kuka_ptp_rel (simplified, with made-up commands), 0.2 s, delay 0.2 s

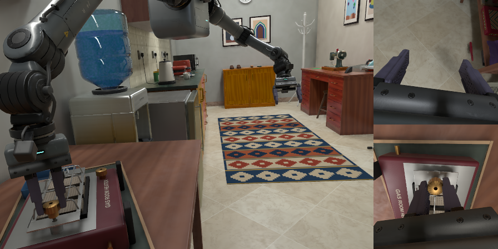R joints -22 92 -82 52 18 39 -39, 1 -839 131, 0 0 -100, -63 -78 0, 27. L joints 44 55 -78 98 -33 9 -143, 443 139 140, 14 -73 -67, -99 -17 -3, 94. Torso joints 529. Base. Camera 403 -1167 378, -33 91 -25, 94 32 -8

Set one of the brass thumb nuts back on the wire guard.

R: PTP_REL {A1 0.19, A2 -0.39, A3 0.12, A4 -0.28, A5 -0.34, A6 -0.03, A7 3.71}
R: GRIP(17.7)
